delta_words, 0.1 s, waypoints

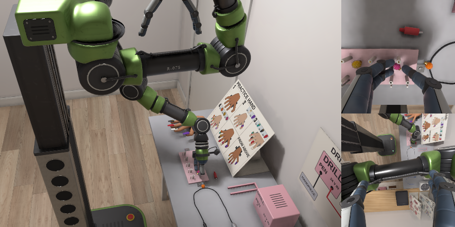R 12 393 805, 0 100 0, 98 0 22, 126, tips 0 -75 146, 12 74 147, -12 74 147. L 175 1210 1010, 0 100 0, 14 0 -99, 15, tips 0 16 146, 12 -16 147, -12 -16 147. Base. Camera 2021, 2 65 76, 100 -3 0

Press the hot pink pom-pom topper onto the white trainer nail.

R right 0 tipaway 0 L up 14 away 2 ccw 10 close 1t500500500i500501500m500501500 B500500500
